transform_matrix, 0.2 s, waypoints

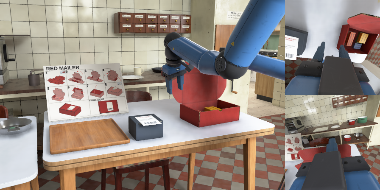R 671 -180 1076, 99 -16 1, -16 -99 1, 0. L 629 98 943, 22 -26 -94, -13 -96 24, 48. Base. Camera -217 863 1165, 80 -56 -22, -57 -82 0
right matrix: -0.006 -0.160 0.987 0.671 0.016 -0.987 -0.160 -0.180 1.000 0.015 0.008 1.076; gripper: 0.000
left matrix: 0.967 -0.131 0.218 0.629 -0.071 -0.962 -0.264 0.098 0.244 0.240 -0.940 0.943; gripper: 0.048
base: 0.000 0.000 0.000

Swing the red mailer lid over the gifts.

right matrix: -0.078 -0.181 0.980 0.686 0.012 -0.983 -0.181 -0.170 0.997 -0.003 0.079 1.087
left matrix: 0.956 -0.164 0.242 0.649 -0.089 -0.952 -0.293 0.113 0.279 0.258 -0.925 0.952
